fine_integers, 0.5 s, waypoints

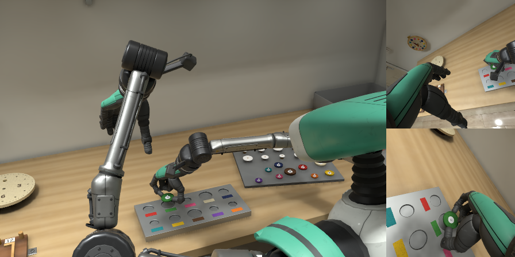R 614 131 874, 0 1 -100, 94 34 0, 19, tips 17 23 106, 17 70 108, 6 44 68, -10 41 61, -21 40 54. L 467 285 1185, 0 0 -100, -100 0 0, 96, tips 15 12 123, 21 -106 124, 4 -106 125, -13 -107 122, -28 -104 102. Base. Camera -242 613 1578, 75 -50 -44, -57 -82 -3
61372,13105,87432,-18048,-25611,-99,1917,1651,2288,10587,1681,7045,10755,602,4366,6751,-953,4089,6054,-2119,4025,5436,46732,28452,118517,-22213,22211,-18,9600,1503,1201,12308,2109,-10566,12423,399,-10620,12530,-1254,-10690,12154,-2814,-10437,10222,0,0,0

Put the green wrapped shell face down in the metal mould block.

61666,12904,86253,-18080,-25677,-131,1722,1651,2388,10687,1682,6798,10658,600,4367,6741,-963,4108,6045,-2087,4023,5420,46760,28477,118469,-22225,22221,14,9600,1503,1201,12308,2109,-10567,12423,399,-10620,12530,-1254,-10691,12154,-2814,-10437,10222,-20,-49,-2
